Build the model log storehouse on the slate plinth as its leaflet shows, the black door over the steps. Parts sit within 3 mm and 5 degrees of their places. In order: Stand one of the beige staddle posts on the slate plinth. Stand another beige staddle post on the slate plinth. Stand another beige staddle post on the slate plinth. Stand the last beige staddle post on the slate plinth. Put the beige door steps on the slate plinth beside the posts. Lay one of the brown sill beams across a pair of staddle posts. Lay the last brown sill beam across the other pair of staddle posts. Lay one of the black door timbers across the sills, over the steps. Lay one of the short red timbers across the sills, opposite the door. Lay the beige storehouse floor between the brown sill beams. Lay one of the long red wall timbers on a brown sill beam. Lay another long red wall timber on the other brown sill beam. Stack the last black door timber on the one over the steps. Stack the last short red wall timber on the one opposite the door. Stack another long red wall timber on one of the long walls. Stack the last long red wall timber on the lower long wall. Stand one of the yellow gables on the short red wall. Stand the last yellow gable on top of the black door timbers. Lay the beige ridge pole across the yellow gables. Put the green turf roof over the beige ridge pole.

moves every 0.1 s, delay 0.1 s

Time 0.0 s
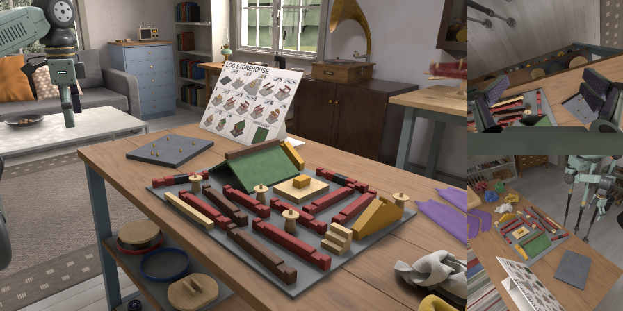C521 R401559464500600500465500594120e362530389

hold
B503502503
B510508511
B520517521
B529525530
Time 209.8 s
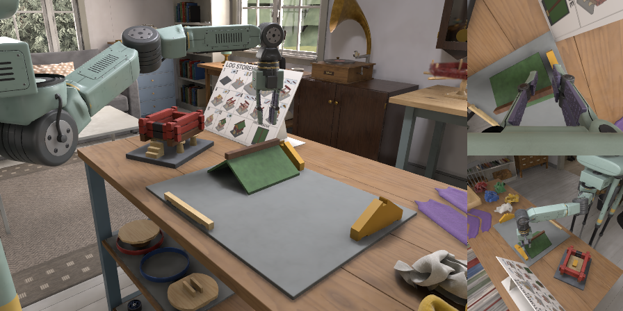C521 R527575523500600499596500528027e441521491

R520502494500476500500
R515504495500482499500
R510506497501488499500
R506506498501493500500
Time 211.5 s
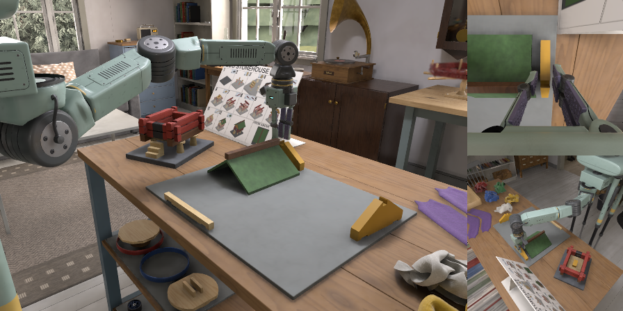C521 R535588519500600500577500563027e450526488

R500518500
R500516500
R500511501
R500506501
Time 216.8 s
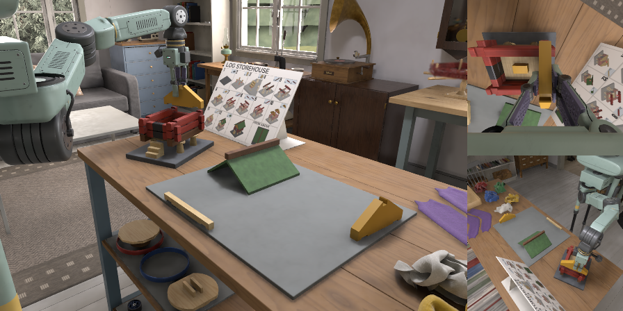C521 R451563568500600500545500589019e397518497

hold
hold
R500505499
R501510498500499500500
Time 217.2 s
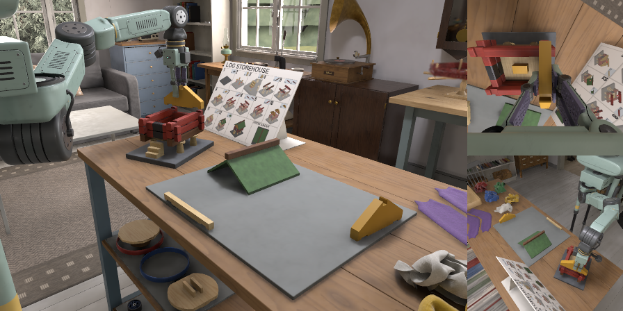C521 R451563568500600500545500589019e397518497

R501512499
R500510500
R499507500
R500505500
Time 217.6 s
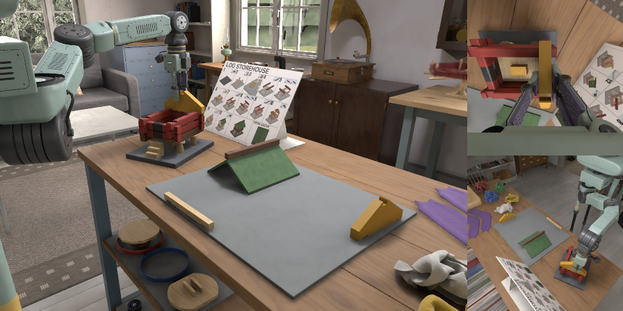C521 R451568568500600500545500590019e395520498

hold
R500502500
hold
hold
R501502500500500500514
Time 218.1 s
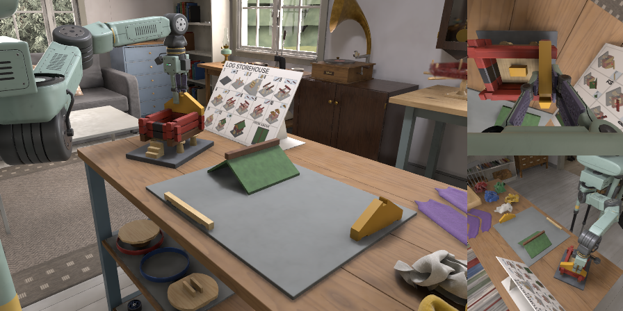C521 R451569568500600500545500590019e395520498

R501501500500500500511
hold
hold
hold
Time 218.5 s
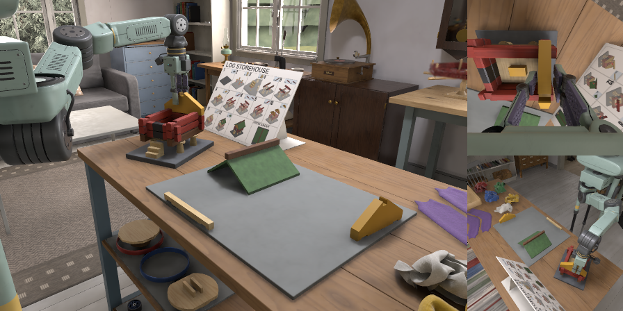C521 R451569568500600500545500590030e395520498

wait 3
R500491500
R500481499500500500504
R501469498500501500500
R504464495500502500500
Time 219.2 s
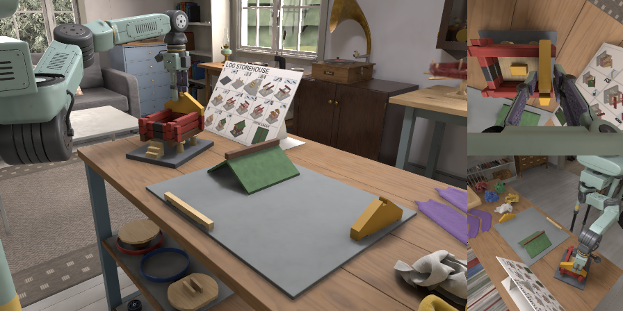C521 R451565567500600500545500590031e396518497

R515474482500507500500
R527488469500513500500
R533498462500516501500
R534503461499516501500
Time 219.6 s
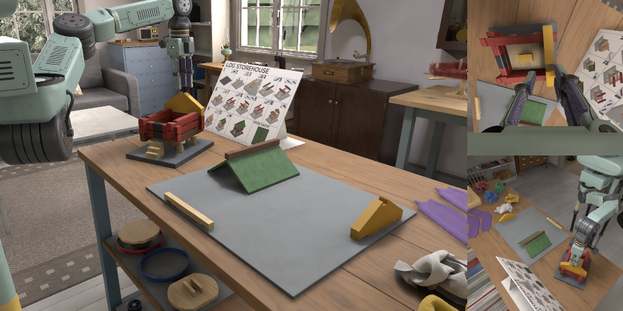C521 R458554560501600500554499584034e397513495

R535506461499516500500e502504502
R534507462499516499500e504510505
R534508462499516500500e507508504
R534507461500515500500e511504503
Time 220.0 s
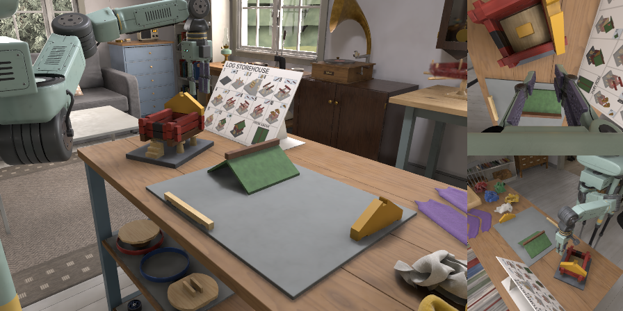C521 R473556543500600500573500568034e398513495

R533507462500515500500e513502502
R533508462499516499500
R535508461499516499500
R534508462500515500500
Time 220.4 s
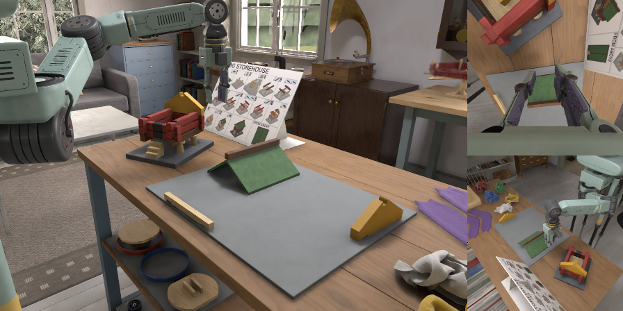C521 R488559525500600500587500548034e404515496

R534508461500516500500
R533508462499516500500
R533507463499516500500
R534507462500516500500
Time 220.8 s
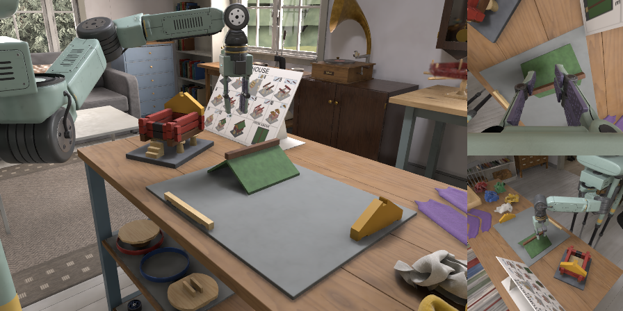C521 R503563508500600500597500526034e415515496

R534508460500516499500
R533508462500515499500
R534508461500516500500
R535507461500516500500
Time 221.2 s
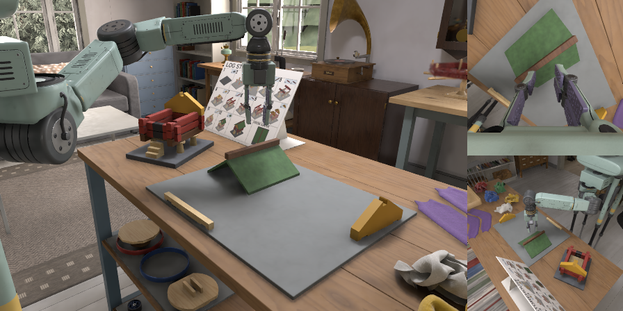C521 R518566491500600500600500502034e428517494

R534507461499516499500
R534508461499516499500
R534508462500515499500
R534507462500515499500
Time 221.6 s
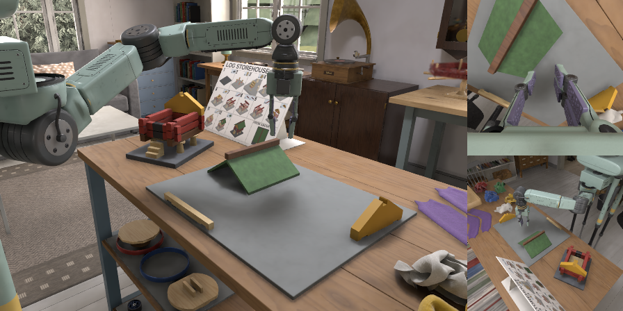C521 R533570474500600500597500477034e445520489

R534507461500516500500
R533508462501516500500
R533508461500516499500
R534507461500516499500
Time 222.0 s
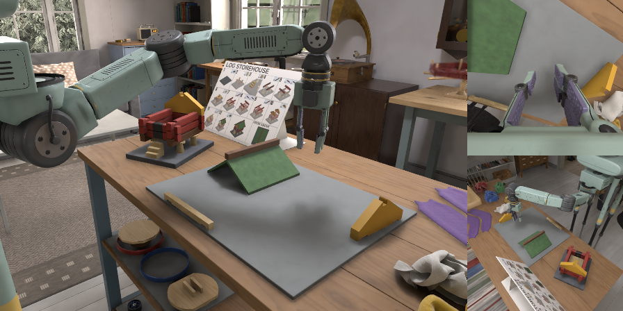C521 R548573457499600500589501455034e462523479

R534507462500515499500
R534508461500515499500
R533508462500516499500
R532507464500515499500
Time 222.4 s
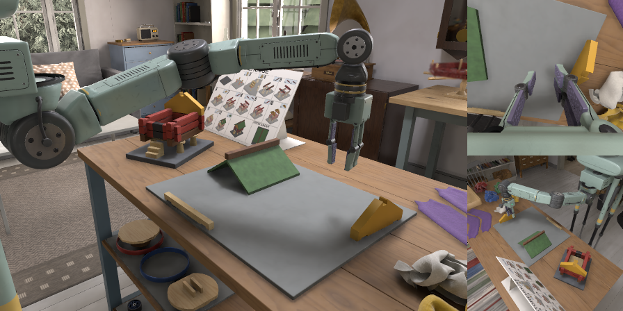C521 R563576440499600500576500435034e477527464

R528506469500513499500
R524506474500511499500
R518506482500508499500
R512507487500505499500
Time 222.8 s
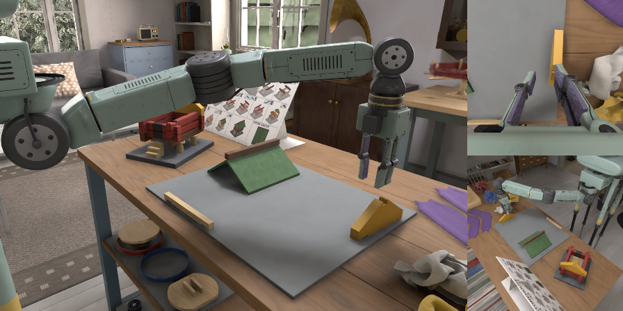C521 R576579426499600499561500421034e489531444

R507506493501503499500
R503505498
R501504500500500499500
R501503500
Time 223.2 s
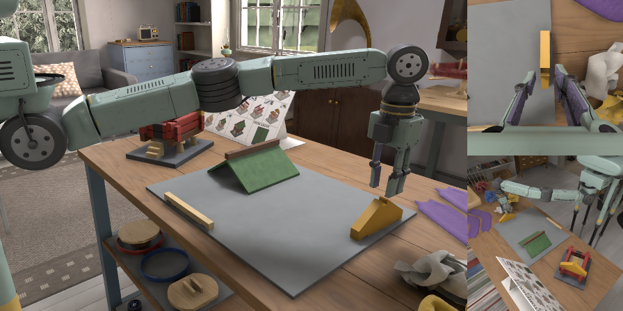C521 R579582422500600500556500417034e491533438

hold
R500500500
hold
hold
hold
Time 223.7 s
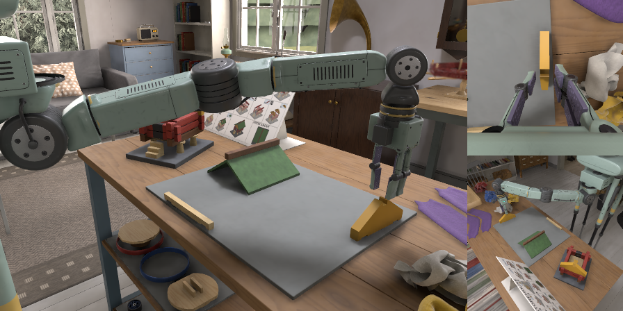C521 R579583422500600500556500417034e491534439

R499508500
R498516500
R498522501
R499524500
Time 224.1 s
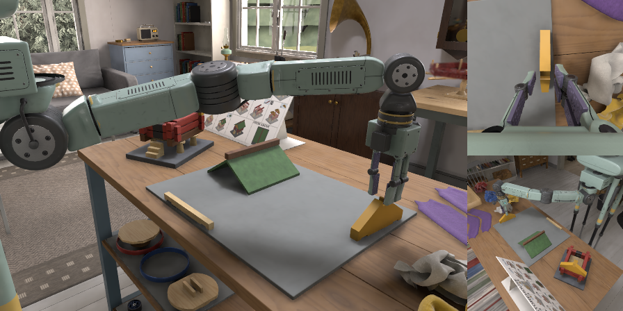C521 R579587422500600500556500417034e491535440

R500521500
R500515500
R500509500
R500506500
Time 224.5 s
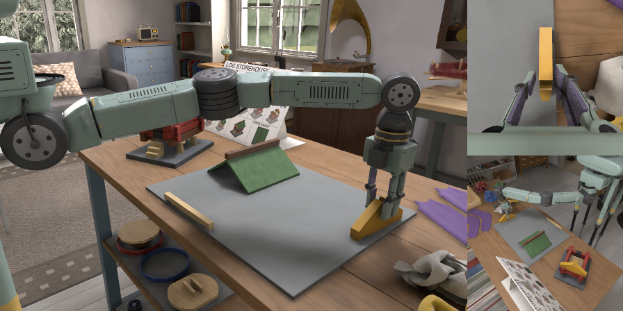C521 R579596422500600500556500417034e491539443

hold
R500502500
R500501500500499500475
R500500500
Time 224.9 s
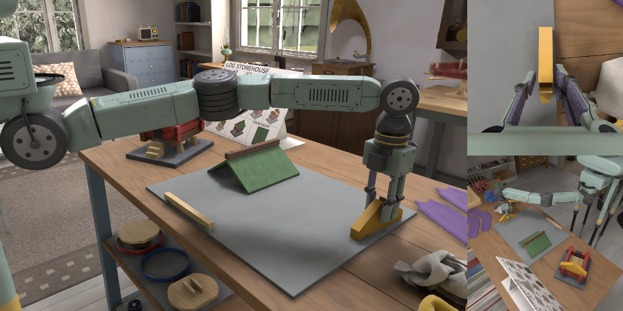C521 R579597422500600500556500417034e491540443

hold
hold
hold
hold
